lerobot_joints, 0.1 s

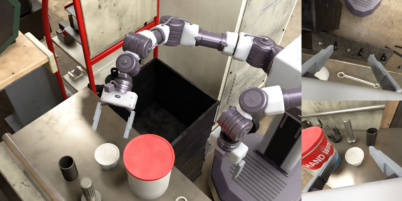R joints 100 59 -77 78 -52 9 -95, 715 -342 127, 76 43 -49, 50 -87 0, 99. L joints 143 -9 -138 84 -36 58 -172, 513 -28 76, 0 0 -100, 0 100 0, 104. Torso joints 531. Camera 1054 198 1093, -43 -44 -79, -72 69 1
{"right_j1.pos": 100.2, "right_j2.pos": 59.3, "right_j3.pos": -77.3, "right_j4.pos": 78.1, "right_j5.pos": -51.5, "right_j6.pos": 9.5, "right_j7.pos": -94.9, "right_grip.pos": 95, "left_j1.pos": 143.1, "left_j2.pos": -8.6, "left_j3.pos": -137.7, "left_j4.pos": 83.6, "left_j5.pos": -36.2, "left_j6.pos": 57.5, "left_j7.pos": -172.0, "left_grip.pos": 100, "t1.pos": 530.9}

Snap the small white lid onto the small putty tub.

{"right_j1.pos": 102.5, "right_j2.pos": 60.8, "right_j3.pos": -76.8, "right_j4.pos": 79.0, "right_j5.pos": -54.5, "right_j6.pos": 10.5, "right_j7.pos": -94.6, "right_grip.pos": 95, "left_j1.pos": 143.0, "left_j2.pos": -8.7, "left_j3.pos": -137.8, "left_j4.pos": 83.4, "left_j5.pos": -36.1, "left_j6.pos": 57.6, "left_j7.pos": -172.1, "left_grip.pos": 100, "t1.pos": 530.8}
